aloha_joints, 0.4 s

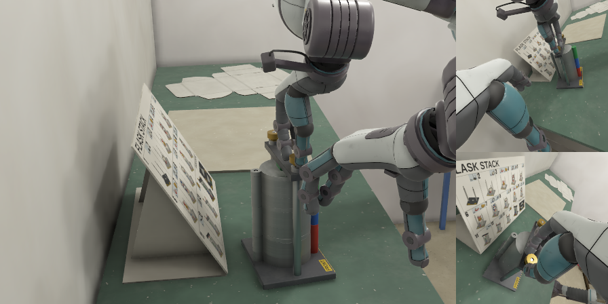R joints 135 -9 -101 84 104 -116 169, 594 219 247, -1 0 -100, 16 -99 0, 18, tips 21 39 153, 34 77 155, 9 77 155. L joints 82 99 -52 107 134 -60 -46, 551 501 262, 3 -23 -97, -66 73 -19, 119, tips 22 14 152, 30 -130 154, 6 -130 154. Torso joints 450. Base. Camera 734 1163 620, -3 -93 -36, -100 4 -4
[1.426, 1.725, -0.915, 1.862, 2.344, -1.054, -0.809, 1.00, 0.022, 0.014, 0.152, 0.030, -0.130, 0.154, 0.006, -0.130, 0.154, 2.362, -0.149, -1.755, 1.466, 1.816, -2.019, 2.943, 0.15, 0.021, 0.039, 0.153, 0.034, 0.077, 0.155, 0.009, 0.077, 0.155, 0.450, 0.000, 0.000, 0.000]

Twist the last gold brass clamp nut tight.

[1.426, 1.725, -0.915, 1.863, 2.344, -1.054, -0.809, 1.00, 0.022, 0.014, 0.152, 0.030, -0.130, 0.154, 0.006, -0.130, 0.154, 2.380, -0.136, -1.760, 1.519, 1.760, -1.986, 2.835, 0.17, 0.021, 0.037, 0.153, 0.034, 0.078, 0.155, 0.009, 0.079, 0.155, 0.450, 0.000, 0.000, 0.000]
